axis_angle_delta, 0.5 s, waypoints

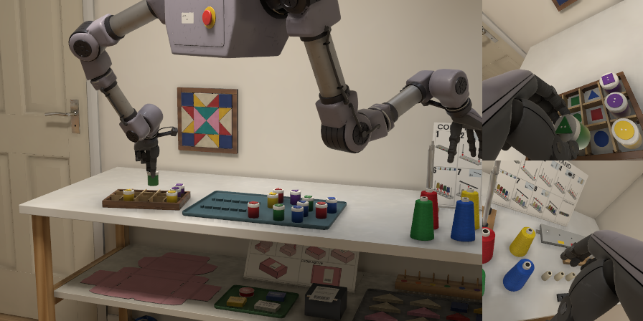R 576 -268 262, 0 0 -100, 100 0 0, 96, tips 15 -12 123, 26 105 124, 5 106 125, -16 106 122, -40 102 103. L 147 623 122, 0 0 -100, -43 -90 0, 31, tips 15 -23 124, 23 -70 125, 5 -68 125, -12 -42 56, -28 -40 51. Base. Camera -960 -1298 610, 60 78 -20, 79 -61 0

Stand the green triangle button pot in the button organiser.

right position: 0.0 0.0 0.0
left position: -1.9 3.1 -1.4; rotation: 0.04 -0.05 1.00 6.8; gripper: 1.6; thumb: 0.1 -1.1 -0.2; index: 0.0 0.6 -0.1; middle: 0.0 0.5 -0.1; ring: 0.0 0.0 0.0; little: 0.0 0.0 0.0
base: 0.0 0.0 0.0
